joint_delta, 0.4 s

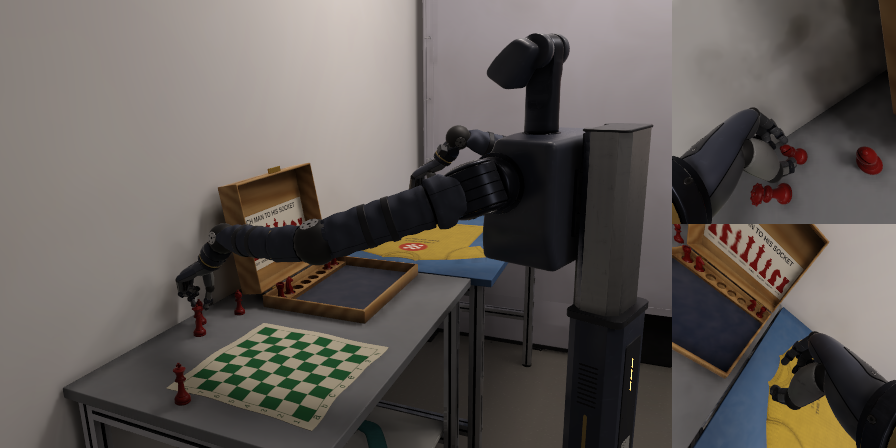R joints 73 59 -62 113 68 -74 32, 543 -223 223, -1 0 -100, 94 34 0, 22, tips 15 21 124, 15 73 125, 6 43 74, -10 40 66, -21 39 59. L joints 65 43 -62 45 55 -47 24, 724 484 55, 4 1 -100, -95 -32 -5, 14, tips 15 -27 124, 15 -67 125, 6 -44 74, -10 -40 66, -21 -40 59. Torso joints 682. Base. Camera -555 1191 608, 71 -67 -24, -69 -72 -4

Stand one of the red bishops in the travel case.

Rt500500500i500499500m500500500r500500500l500500500 L500501500501499500501493t500496500i500505500m500500501r500500500l500500500 B500500500
